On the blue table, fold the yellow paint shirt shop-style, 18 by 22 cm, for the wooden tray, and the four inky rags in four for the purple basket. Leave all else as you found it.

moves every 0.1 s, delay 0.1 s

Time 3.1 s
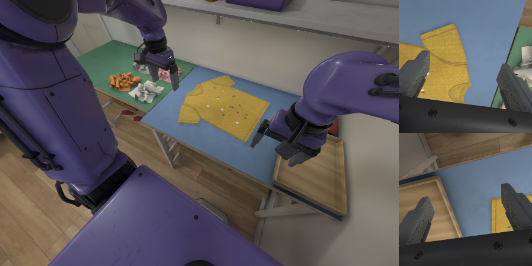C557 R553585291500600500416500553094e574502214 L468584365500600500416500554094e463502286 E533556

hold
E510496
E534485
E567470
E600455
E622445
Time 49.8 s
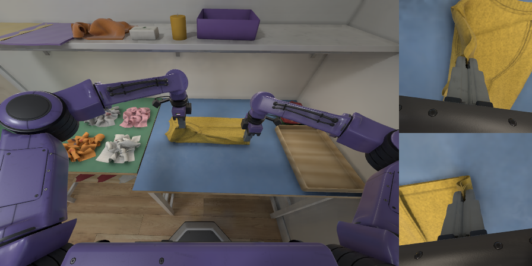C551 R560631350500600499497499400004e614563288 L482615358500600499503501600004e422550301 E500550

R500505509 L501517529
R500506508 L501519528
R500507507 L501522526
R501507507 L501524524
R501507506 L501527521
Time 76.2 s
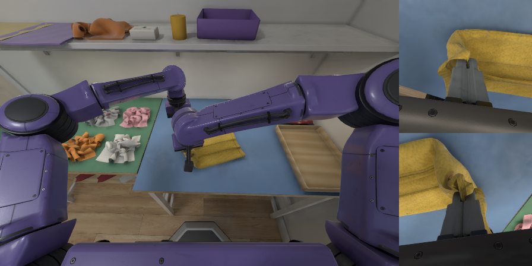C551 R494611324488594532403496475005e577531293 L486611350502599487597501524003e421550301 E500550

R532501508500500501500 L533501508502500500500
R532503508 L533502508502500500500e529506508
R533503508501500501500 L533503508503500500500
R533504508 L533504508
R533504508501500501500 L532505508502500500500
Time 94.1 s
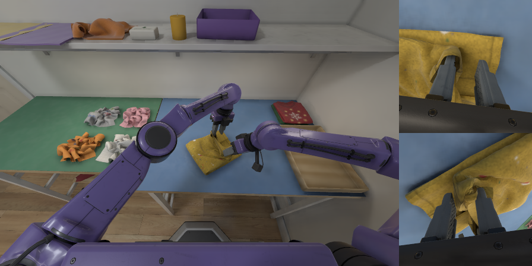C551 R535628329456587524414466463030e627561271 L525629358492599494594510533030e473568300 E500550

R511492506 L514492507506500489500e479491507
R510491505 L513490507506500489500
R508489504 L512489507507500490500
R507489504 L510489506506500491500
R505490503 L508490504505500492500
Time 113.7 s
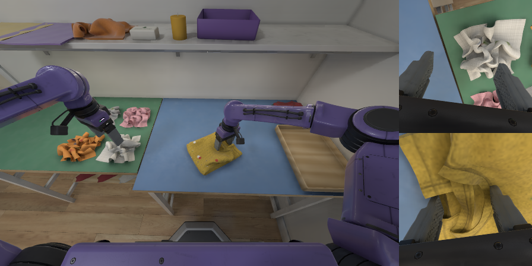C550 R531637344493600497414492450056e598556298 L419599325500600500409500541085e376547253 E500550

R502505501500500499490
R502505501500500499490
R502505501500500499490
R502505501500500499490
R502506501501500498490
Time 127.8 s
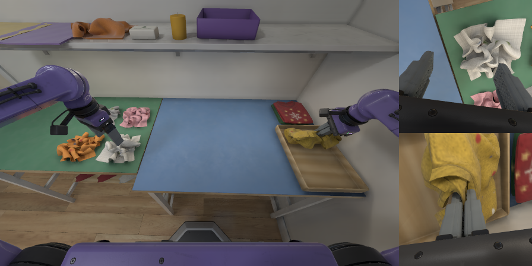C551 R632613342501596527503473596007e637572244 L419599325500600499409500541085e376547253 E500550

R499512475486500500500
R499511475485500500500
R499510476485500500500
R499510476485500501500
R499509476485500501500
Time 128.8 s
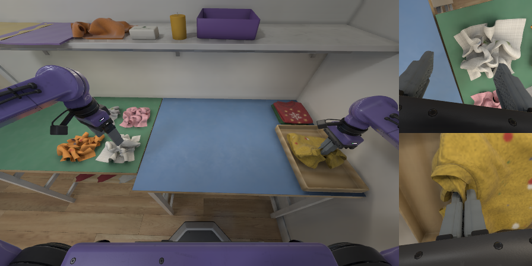C551 R631621324500600492503508600006e636570245 L419599325500600500409500541085e376547253 E500550

hold
hold
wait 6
R500502501
R500506503
R500510504
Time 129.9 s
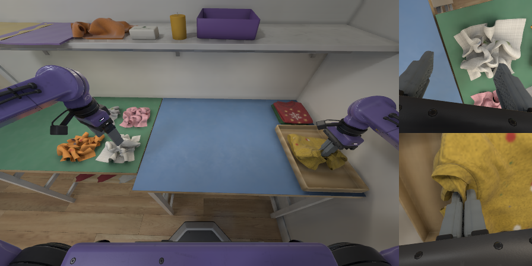C551 R631622324500600490503510599006e636570245 L419599325500600500409500541085e376547253 E500550

R500513506501500500500
R500515506502500500500
R500516506503500500500
R499516505504500500500
R499516505506500500500
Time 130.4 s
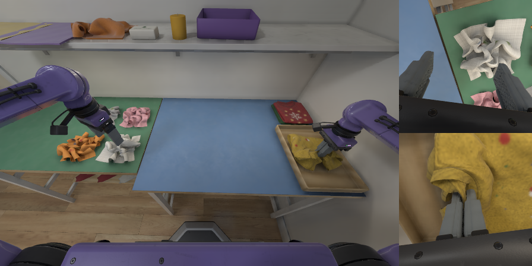C551 R631627326500600492503508600006e636569246 L419599325500600500409500541085e376547253 E500550

R499516504508500500500
R500515504509500500500
R500512503508500500500e502520487
R500509502506500500500e501514490
R500506501504500500500e500509494
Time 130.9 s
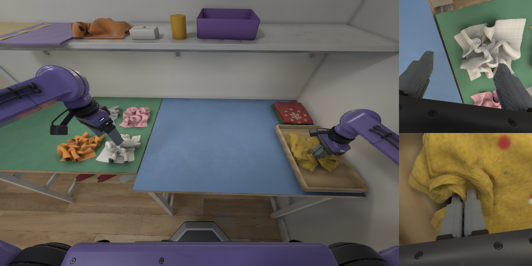C551 R631632327500600502503498600006e637577242 L419599325500600500409500541085e376547253 E500550

Re501504495
hold
hold
hold
hold
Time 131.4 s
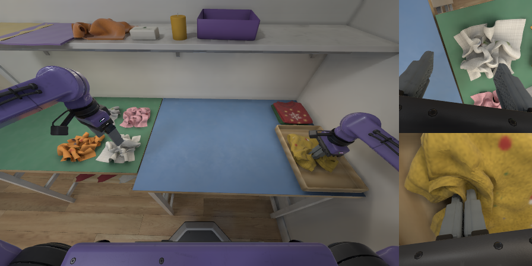C551 R631633328500600505503495600006e637578241 L419599325500600500409500541085e376547253 E500550

hold
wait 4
R500504494500500499540
R500504487500500499540
R500504482500500500540
R500503479500500500540
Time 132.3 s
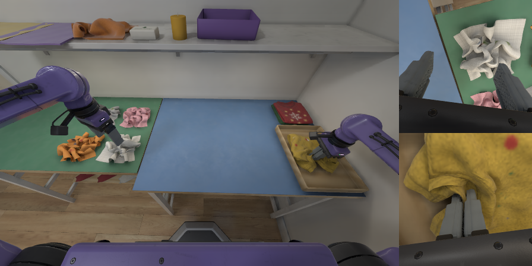C551 R631634324500600506503494600012e637582238 L419599325500600500409500541085e376547253 E500550

R500501479499500500540
R500500480499500500540
R500499486499500500534
hold
hold
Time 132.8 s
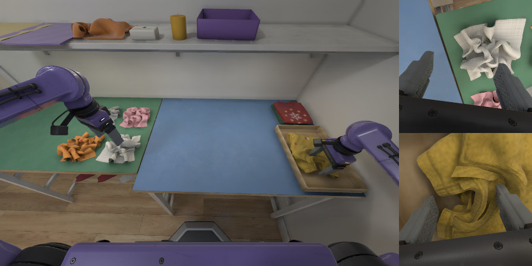C551 R631634318500600505503495600080e635589232 L419599325500600500409500541085e376547253 E500550

R500500499
hold
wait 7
R500495500
R500490500
R499483500
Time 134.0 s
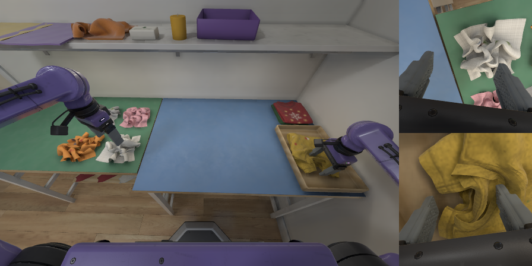C551 R631632318500600505503495600080e635589232 L419599325500600500409500541085e376547253 E500550

R499478499
R500474500
R500473499
R500476500
R500482500
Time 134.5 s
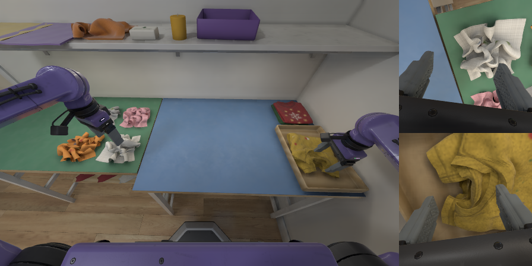C551 R631622317500600505503495600080e636586233 L419599325500600500409500541085e376547253 E500550

R500489500
hold
hold
hold
hold
R500501503501500500467
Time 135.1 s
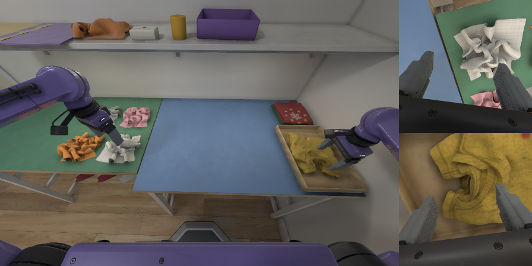C551 R631620317500600505503495600080e636585233 L419599325500600500409500541085e376547253 E500550

R501504507502500500500
R502507512504500500500
R502510515505500500500
R502513515506500500500e499507501
R502516513507500500500
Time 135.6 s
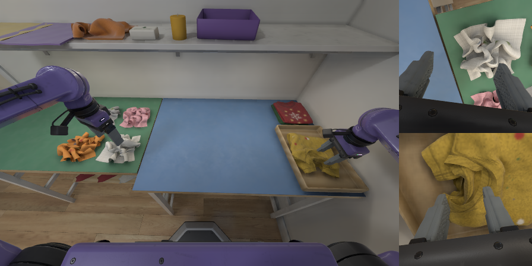C551 R631622321500600509503491600047e636585234 L419599325500600500409500541085e376547253 E500550

R501519510
R500520506
R500518503
R500513501
R500508500
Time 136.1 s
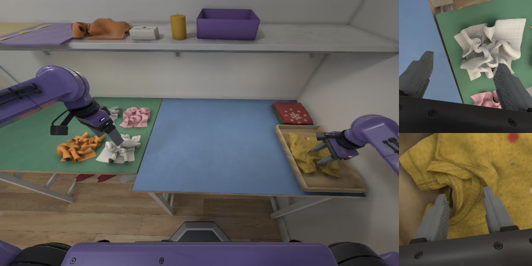C551 R632630324500599514503486599047e636588234 L419599325500600500409500541085e376547253 E500550

R500504500
hold
hold
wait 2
R500501500
R500503500
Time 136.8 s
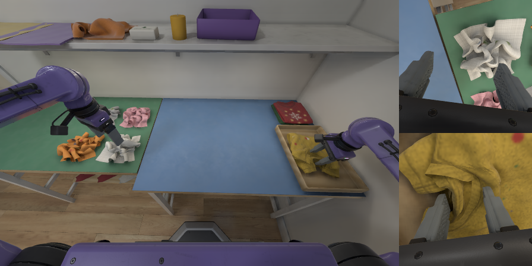C551 R632631324500599514503486599047e636588234 L419599325500600500409500541085e376547253 E500550

R500505500
R500506500
R500507500
R500507500
R500508501
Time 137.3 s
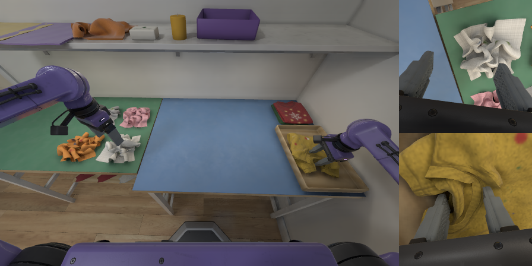C551 R632633324500599514503486599048e636588233 L419599325500600500409500541085e376547253 E500550

R500508501500500499497
R500506501500500499509
R500504500
hold
hold
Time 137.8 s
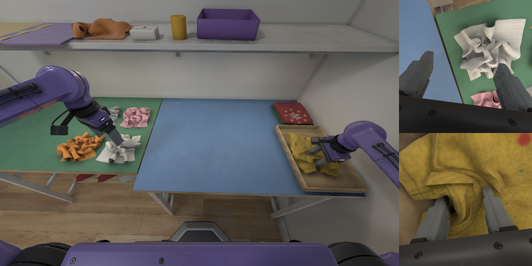C551 R632635325501599514503486599046e636588234 L419599325500600500409500541085e376547253 E500550

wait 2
R500502499499500501540
R500502496498500501540
R500502494497500502540
R500503492496500501518
R500503492496500501500
R499503493
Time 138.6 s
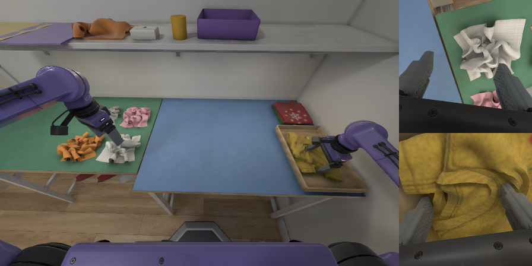C551 R632635323500599511503489599093e636588234 L419599325500600500409500541085e376547253 E500550

R499502494498500501500
hold
R500502498
R500502499499500500500
hold
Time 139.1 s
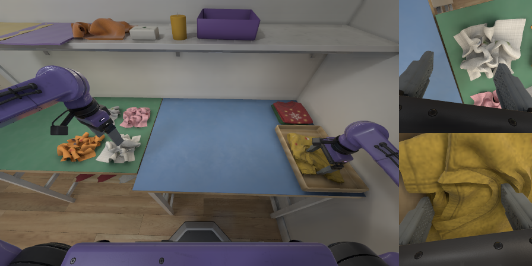C551 R631635321500600509503491600094e636588233 L419599325500600500409500541085e376547253 E500550

hold
hold
R500496499
R500490499
R500480499
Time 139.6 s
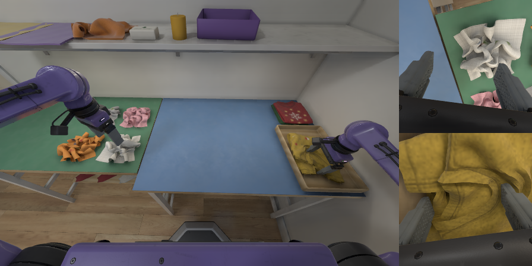C551 R631633321500600508503492600094e636587233 L419599325500600500409500541085e376547253 E500550

R500473500
R500468500
R500468500
R500472500
R500478500
